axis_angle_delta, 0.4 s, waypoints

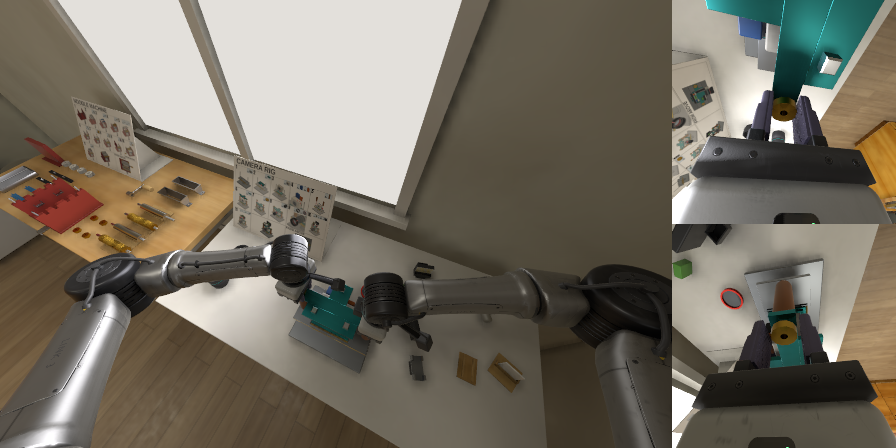R 378 -53 208, 0 0 -100, -97 24 0, 37. L 431 136 208, 0 0 -100, -96 27 0, 27. Base. Camera 233 12 779, 59 9 -80, 16 -99 0

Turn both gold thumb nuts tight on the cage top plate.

right position: 0.0 0.0 0.0; rotation: 0.00 0.00 1.00 4.2; gripper: 2.5
left position: 0.0 0.1 -0.3; rotation: 0.32 0.87 0.38 0.3; gripper: 0.0
base: 0.0 0.0 0.0
